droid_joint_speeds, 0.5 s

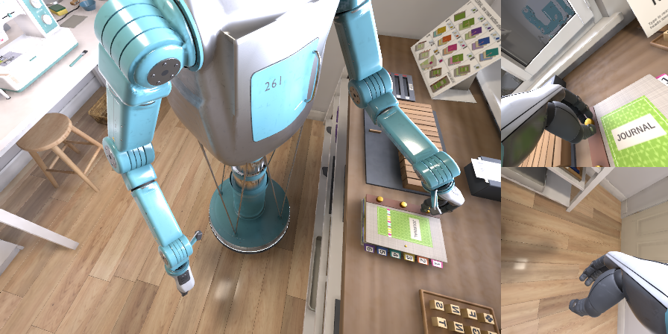R joints -22 18 7 79 2 -48 7, 144 -444 619, -51 -21 -84, 86 -24 -46, 40, tips 15 19 125, 21 74 125, 4 75 126. L joints 33 10 -32 69 -13 -79 75, 552 238 809, 0 0 -100, -69 -73 0, 11, tips 16 -34 124, 24 -60 125, 6 -61 125. Torso joints 382. Base. Camera 396 -347 1464, -41 37 -84, 67 74 0

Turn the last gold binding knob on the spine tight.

[0.00, 0.00, 0.00, 0.00, 0.00, 0.00, 0.00, 0.58, 0.000, 0.000, 0.000, 0.000, 0.000, 0.000, 0.000, 0.000, 0.000, 0.02, 0.64, -0.31, 0.21, 1.32, 0.97, -1.71, 1.00, -0.001, -0.008, -0.003, -0.001, 0.001, -0.002, 0.000, 0.003, 0.000, 0.000, 0.000, 0.000, 0.000]
